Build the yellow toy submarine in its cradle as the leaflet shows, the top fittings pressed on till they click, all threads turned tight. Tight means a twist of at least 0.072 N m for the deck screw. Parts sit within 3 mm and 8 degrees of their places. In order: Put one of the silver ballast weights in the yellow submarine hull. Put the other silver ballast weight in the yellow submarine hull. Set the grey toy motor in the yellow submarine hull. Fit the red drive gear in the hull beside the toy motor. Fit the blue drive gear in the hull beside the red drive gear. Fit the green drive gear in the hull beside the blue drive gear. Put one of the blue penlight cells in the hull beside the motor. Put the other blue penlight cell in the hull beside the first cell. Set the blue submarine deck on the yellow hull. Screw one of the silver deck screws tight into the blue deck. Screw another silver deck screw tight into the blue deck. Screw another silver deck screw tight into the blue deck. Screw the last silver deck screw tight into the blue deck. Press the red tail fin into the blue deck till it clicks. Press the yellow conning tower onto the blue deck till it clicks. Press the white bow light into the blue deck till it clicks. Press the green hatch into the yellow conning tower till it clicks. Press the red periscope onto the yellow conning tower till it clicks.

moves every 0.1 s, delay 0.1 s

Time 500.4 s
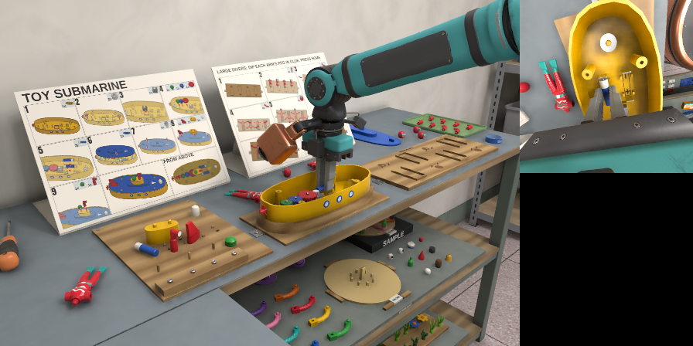C522 R537609496500600500565500424013

hold
R500501499
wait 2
R500500500500500500510
R501500500500500500507
hold
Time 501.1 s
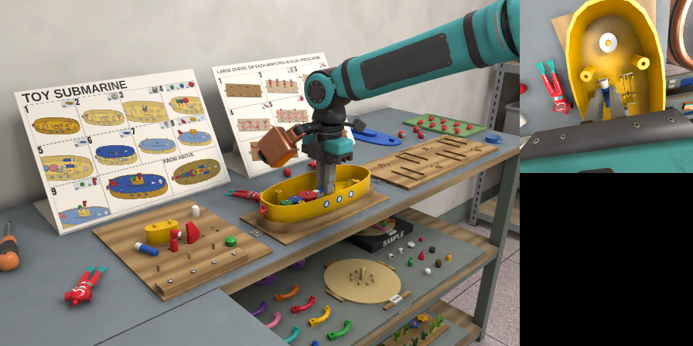C522 R537611496500600500565500424021

R501499499
R500496499
R500492499
R499484498500501500500
R497475496500502500500
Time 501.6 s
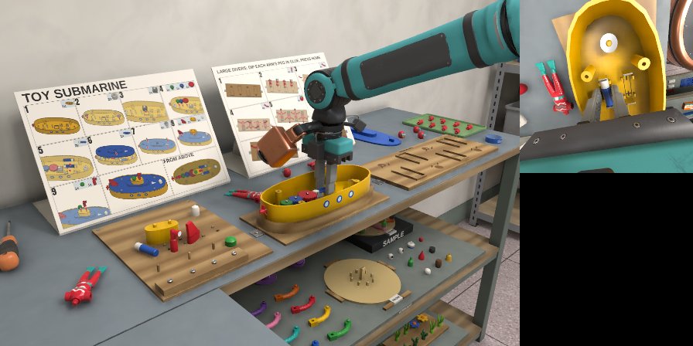C522 R537610496500600500565500424020

R487469490500506500500
R473466482500511501500
R460470473500517500500
R451477468500520500500
R447486465500522500500
